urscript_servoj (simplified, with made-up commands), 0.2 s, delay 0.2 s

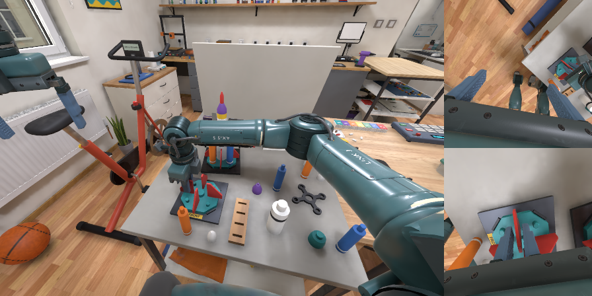R joints 81 17 -89 84 -99 88 8, 483 -30 59, 1 0 -100, 87 -50 1, 17. L joints 120 39 -97 83 -68 104 -135, 486 218 324, 0 0 -100, 0 -100 0, 110. Torso joints 331. Base. Camera 112 -26 492, 75 -24 -62, -30 -95 0
right: servoj([1.4167, 0.2927, -1.5466, 1.4731, -1.7246, 1.5326, 0.1322])
right: rq_move(215)
left: servoj([2.0918, 0.6855, -1.6949, 1.4528, -1.1911, 1.8231, -2.3499])
left: rq_move(0)
set_torso([0.331])
set_base([0.000, 0.000, 0.0000])

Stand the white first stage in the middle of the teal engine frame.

right: servoj([1.4939, 0.3489, -1.4923, 1.5674, -1.6517, 1.6189, 0.1553])
set_base([0.000, 0.000, -0.0001])
